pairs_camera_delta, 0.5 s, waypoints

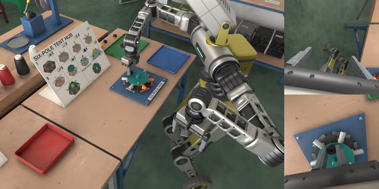R -65 -132 1418, -4 70 71, 55 -58 60, 24. L 169 161 913, -4 70 71, -73 -50 46, 110. Base. Camera 997, 4 -70 -71

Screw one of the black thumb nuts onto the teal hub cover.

R: position x=-1 y=+1 z=+1 rotation rx=-1.9 ry=+37.2 rz=+38.0 grip=+10 | L: position x=+0 y=+0 z=+0
